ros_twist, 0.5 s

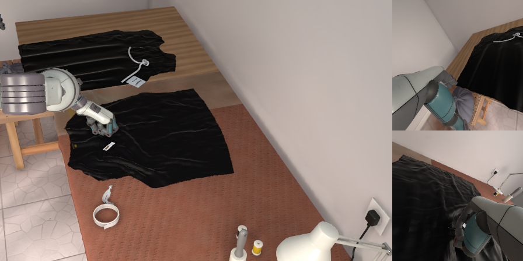R 500 -704 16, 4 -5 -100, 5 -100 5, 0, tips 23 51 134, 28 65 136, 9 55 82. L 720 -90 213, 0 0 -100, -100 0 0, 119, tips 22 14 152, 30 -130 154, 6 -130 154. Camera -786 -1382 1289, 74 18 -65, 29 -95 7

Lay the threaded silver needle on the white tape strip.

right_twist: {linear: {x: -0.035, y: -0.035, z: -0.001}, angular: {x: 0.01, y: -0.01, z: -0.71}}
right_gripper: {position: 0.000}
right_thumb: {thumb_x: 0.002, thumb_y: 0.004, thumb_z: -0.003}
right_index: {index_x: 0.001, index_y: -0.006, index_z: -0.004}
right_middle: {middle_x: 0.000, middle_y: 0.001, middle_z: -0.005}
left_twist: {linear: {x: 0.000, y: 0.000, z: 0.000}, angular: {x: 0.00, y: 0.00, z: 0.00}}
left_gripper: {position: 0.119}
left_thumb: {thumb_x: 0.000, thumb_y: 0.000, thumb_z: 0.000}
left_index: {index_x: 0.000, index_y: 0.000, index_z: 0.000}
left_middle: {middle_x: 0.000, middle_y: 0.000, middle_z: 0.000}
